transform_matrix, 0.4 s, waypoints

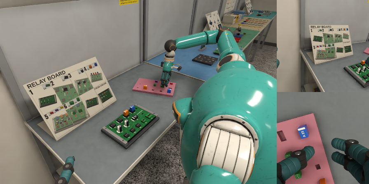R 358 -372 102, 0 8 -100, 1 100 8, 24, tips 0 -21 146, 12 21 146, -12 20 147. L 349 478 326, 76 -64 -7, -64 -77 6, 126, tips 0 75 145, 12 -74 147, -12 -74 147. Base. Camera 61 555 664, 40 -74 -55, -88 -47 -1
right matrix: -1.000 0.013 0.002 0.358 0.013 0.997 0.079 -0.372 -0.001 0.079 -0.997 0.102; gripper: 0.024; thumb: 0.000 -0.021 0.146; index: 0.012 0.021 0.146; middle: -0.012 0.020 0.147
left matrix: 0.089 -0.640 0.763 0.349 -0.003 -0.766 -0.643 0.478 0.996 0.055 -0.070 0.326; gripper: 0.126; thumb: 0.000 0.075 0.145; index: 0.012 -0.074 0.147; middle: -0.012 -0.074 0.147
base: 0.000 0.000 0.000

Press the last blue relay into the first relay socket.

right matrix: -0.979 -0.204 -0.015 0.346 -0.204 0.979 0.030 -0.409 0.008 0.032 -0.999 0.071; index: 0.012 0.020 0.147
left matrix: 0.090 -0.640 0.763 0.349 -0.003 -0.766 -0.642 0.479 0.996 0.056 -0.071 0.326
